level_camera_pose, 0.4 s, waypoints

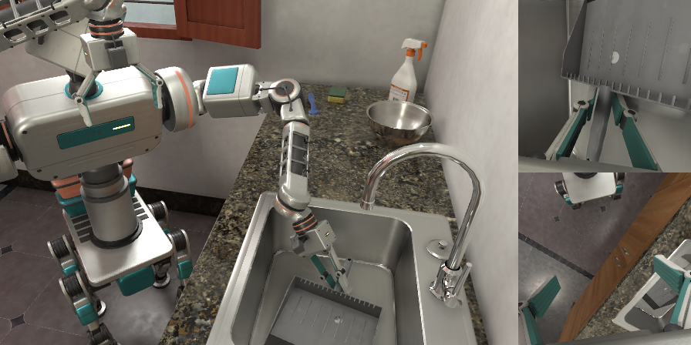R -300 409 814, 0 100 0, 84 0 54, 144. L 211 847 691, 48 73 -48, -64 67 37, 27. Camera 1624, 0 57 82, 100 0 0
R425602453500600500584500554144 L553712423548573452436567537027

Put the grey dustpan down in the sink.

L553712423548573452436567537049
